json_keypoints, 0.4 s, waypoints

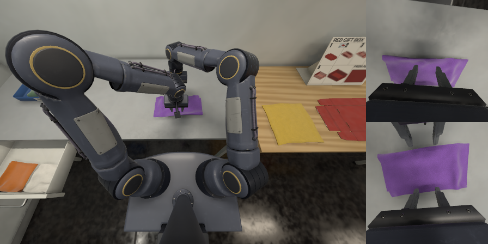R 523 33 923, -18 0 -98, -2 100 0, 42. L 400 32 923, 17 0 -99, -2 100 0, 46. Base. Head 0 63. Camera 36 0 1487, 45 0 -89, 0 -100 0
{"right": {"points": [543.9, 33.6, 1040.8, 523.2, 2.7, 922.6, 522.0, 64.3, 922.7]}, "left": {"points": [378.9, 31.1, 1040.9, 399.0, 64.5, 922.7, 400.1, -1.3, 922.7]}, "base": [0.0, 0.0, 0.000], "head": [-0.002, 1.100]}

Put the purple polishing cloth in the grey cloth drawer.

{"right": {"points": [536.1, 32.2, 985.6, 520.1, 1.2, 866.7, 518.6, 62.8, 866.8]}, "left": {"points": [391.8, 29.0, 984.6, 407.9, 62.3, 865.8, 409.5, -3.4, 865.8]}, "base": [0.0, -0.2, 0.000]}
